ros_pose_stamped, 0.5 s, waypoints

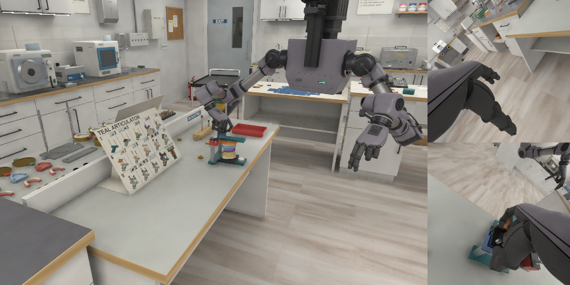R 366 -340 137, -1 -2 -100, -22 98 -2, 23, tips 15 21 107, 23 73 109, 5 45 63, -12 43 56, -28 40 51. L 470 360 214, 0 0 -100, -98 17 0, 96, tips 15 10 124, 26 -103 125, 5 -104 125, -11 -40 66, -27 -37 59. Base. Camera 1501 536 650, -72 -59 -37, -63 77 0
right_pose: {position: {x: 0.3663, y: -0.3402, z: 0.1369}, orientation: {x: 0.110, y: -0.994, z: 0.011, w: 0.006}}
right_gripper: {position: 0.0227}
right_thumb: {thumb_x: 0.0145, thumb_y: 0.0210, thumb_z: 0.1067}
right_index: {index_x: 0.0232, index_y: 0.0725, index_z: 0.1095}
right_middle: {middle_x: 0.0050, middle_y: 0.0449, middle_z: 0.0626}
right_ring: {ring_x: -0.0118, ring_y: 0.0428, ring_z: 0.0558}
right_little: {little_x: -0.0278, little_y: 0.0404, little_z: 0.0505}
left_pose: {position: {x: 0.4701, y: 0.3597, z: 0.2137}, orientation: {x: -0.642, y: 0.766, z: -0.002, w: 0.001}}
left_gripper: {position: 0.0960}
left_thumb: {thumb_x: 0.0148, thumb_y: 0.0100, thumb_z: 0.1237}
left_index: {index_x: 0.0257, index_y: -0.1033, index_z: 0.1248}
left_middle: {middle_x: 0.0050, middle_y: -0.1040, middle_z: 0.1254}
left_ring: {ring_x: -0.0113, ring_y: -0.0400, ring_z: 0.0657}
left_little: {little_x: -0.0270, little_y: -0.0374, little_z: 0.0594}
base: {forward: 0.0000, left: 0.0000, turn_left: 0.000}

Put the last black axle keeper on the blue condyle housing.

right_pose: {position: {x: 0.3652, y: -0.3389, z: 0.1336}, orientation: {x: 0.110, y: -0.994, z: 0.009, w: 0.007}}
right_gripper: {position: 0.0268}
right_thumb: {thumb_x: 0.0144, thumb_y: 0.0162, thumb_z: 0.1075}
right_index: {index_x: 0.0233, index_y: 0.0766, index_z: 0.1100}
right_middle: {middle_x: 0.0050, middle_y: 0.0451, middle_z: 0.0631}
right_ring: {ring_x: -0.0117, ring_y: 0.0428, ring_z: 0.0558}
right_little: {little_x: -0.0274, little_y: 0.0396, little_z: 0.0510}
left_pose: {position: {x: 0.4695, y: 0.3601, z: 0.2139}, orientation: {x: -0.642, y: 0.766, z: -0.002, w: 0.001}}
left_thumb: {thumb_x: 0.0149, thumb_y: 0.0102, thumb_z: 0.1238}
left_index: {index_x: 0.0258, index_y: -0.1033, index_z: 0.1248}
left_middle: {middle_x: 0.0050, middle_y: -0.1045, middle_z: 0.1254}
left_ring: {ring_x: -0.0114, ring_y: -0.0400, ring_z: 0.0658}
left_little: {little_x: -0.0274, little_y: -0.0378, little_z: 0.0590}
base: {forward: 0.0000, left: 0.0001, turn_left: 0.000}
